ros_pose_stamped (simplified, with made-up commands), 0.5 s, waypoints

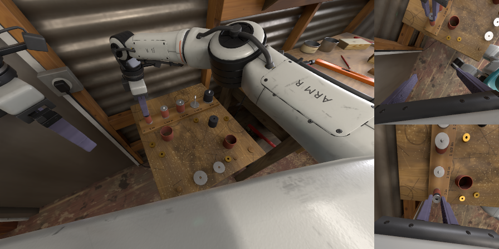R 542 91 860, -2 7 -100, -98 -20 0, 27. L 370 250 989, 0 0 -100, -64 -77 0, 128. Base. Head -12 55. Camera 141 -15 1276, 56 -12 -82, -21 -98 0
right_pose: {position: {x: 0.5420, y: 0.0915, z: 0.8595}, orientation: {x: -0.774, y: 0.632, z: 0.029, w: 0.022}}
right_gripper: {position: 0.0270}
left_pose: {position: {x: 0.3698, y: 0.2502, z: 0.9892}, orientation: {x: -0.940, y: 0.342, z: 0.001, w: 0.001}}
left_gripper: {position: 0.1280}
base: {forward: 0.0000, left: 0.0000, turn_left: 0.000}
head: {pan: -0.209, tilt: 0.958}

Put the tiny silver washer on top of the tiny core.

right_pose: {position: {x: 0.5421, y: 0.0917, z: 0.8466}, orientation: {x: -0.682, y: 0.730, z: 0.026, w: 0.025}}
right_gripper: {position: 0.0162}
head: {pan: -0.211, tilt: 0.958}
